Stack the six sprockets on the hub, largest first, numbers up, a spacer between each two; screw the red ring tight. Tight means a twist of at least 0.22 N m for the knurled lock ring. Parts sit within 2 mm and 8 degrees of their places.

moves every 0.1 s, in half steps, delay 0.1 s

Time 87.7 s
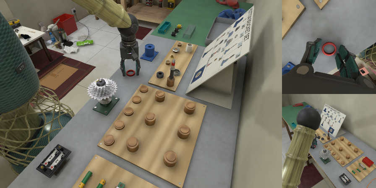C547 R484633415500600500401500490055e413499355

R500500500
hold
R498498499
R499486497500496500500
R496468491500488500500
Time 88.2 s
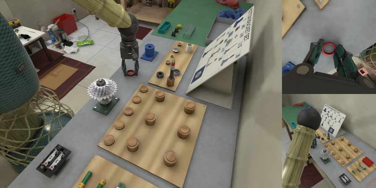C547 R484633415499600500401499489042e413499355

R485450472500470500500
R477438449500448500500
R471434435500432500500
R467436429500424500500
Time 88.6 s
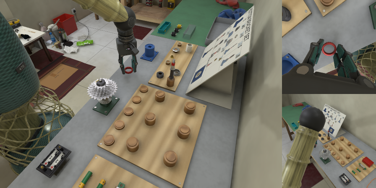C547 R481623409500600500406500467042e408495344

R468442431500420500500e472504372
R469446434499420502500e474514378
R472448433499418502500e472518386
R471446435499418502500
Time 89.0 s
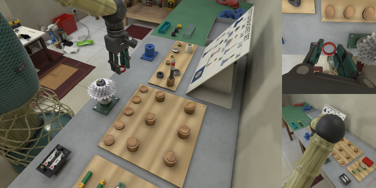C547 R473608392501600500446500416042e399495311

R471446435499420502500
R469448434499420502500
R469448430501420503500
R469452430499426502500
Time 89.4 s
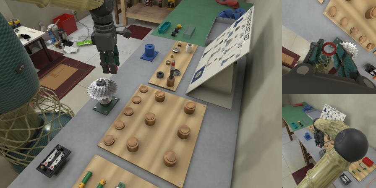C547 R467597378501600500504500400042e390500289

R472468438499442502500
R476490451499458502500
R485510469499470502500
R493522483499480502500
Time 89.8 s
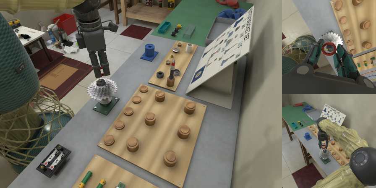C547 R461592365500600500543500410042e384506276

R497522494500488500500
R498518499500494500500
R499512502
R501508503
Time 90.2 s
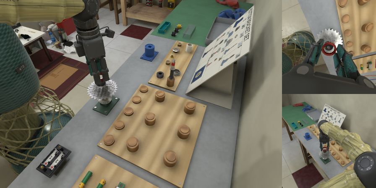C547 R460596364500600500550500413042e385508275

R500504500
hold
hold
hold
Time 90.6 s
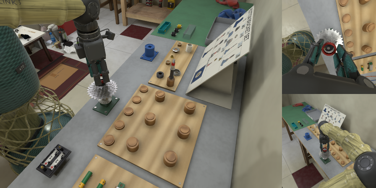C547 R460597364500600500550500413042e385508275

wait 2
R499502502
R498506504e505506496
R497512501
R498516499
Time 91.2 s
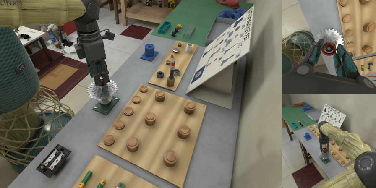C547 R460598364500600500550500413042e386508275

R500514500
R499510502500504500500
R499506502500526500500
R499504502498556499500
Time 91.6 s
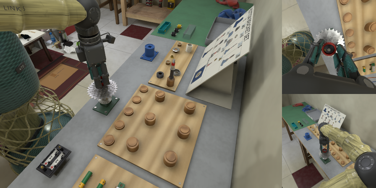C547 R460600364499600500547500412042e387509275

R501500503498584499500
R501500503498602499500e481454540
R502502501498610499500
R502502501497612501500
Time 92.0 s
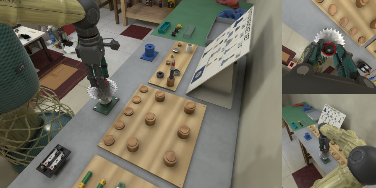C547 R460601364500600500483500401042e383501281

R502502501497610501500
R502502501497610501500
R500502500497610501500
R500502500497612501500
